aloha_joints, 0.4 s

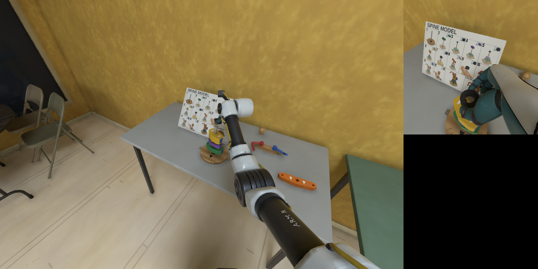R joints 54 8 61 9 -65 44, 739 -279 262, 33 46 -82, 81 -59 0, 20, tips 16 23 124, 15 71 125, 6 45 63, -10 43 57, -22 42 51. Torso joints 387. Base. Camera 85 -24 721, 76 -19 -63, -24 -97 0
[0.943, 0.141, 1.056, 0.166, -1.137, 0.760, 0.21, 0.016, 0.023, 0.124, 0.015, 0.071, 0.125, 0.006, 0.045, 0.063, -0.010, 0.043, 0.057, -0.022, 0.042, 0.051, 0.387, 0.000, 0.000, 0.000]

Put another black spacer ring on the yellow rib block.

[0.986, 0.132, 0.980, 0.172, -1.104, 0.735, 0.05, 0.016, 0.028, 0.123, 0.016, 0.065, 0.124, 0.006, 0.045, 0.063, -0.010, 0.043, 0.057, -0.021, 0.041, 0.052, 0.387, 0.000, 0.000, 0.000]
